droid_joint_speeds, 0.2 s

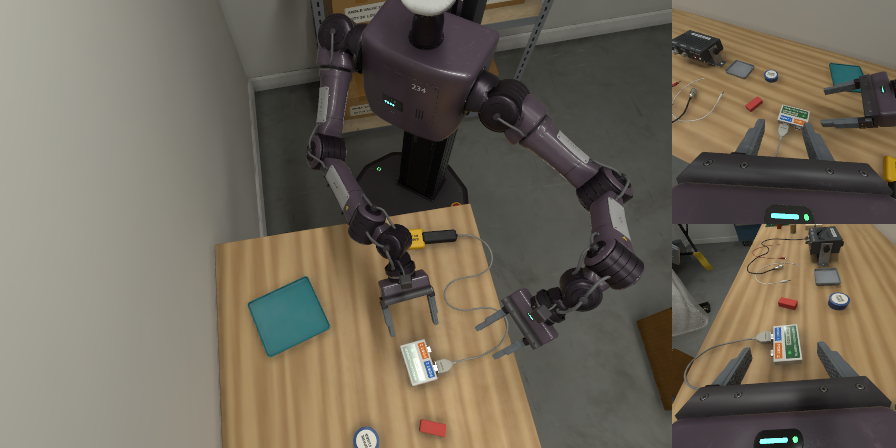R joints 55 -15 -50 67 -36 -51 -126, 594 284 943, 55 58 -60, 72 -69 0, 94. L joints 23 72 11 91 -78 8 -118, 558 440 1030, 67 -42 -62, -53 -85 0, 54. Torso joints 634. Camera 831 316 2046, -30 -27 -91, -53 85 -7

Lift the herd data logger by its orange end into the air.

[-0.02, 0.01, 0.00, 0.01, 0.01, 0.00, -0.02, 0.15, 0.30, 0.07, -0.21, -0.04, -0.07, 0.05, 0.07, 0.51, -0.056]
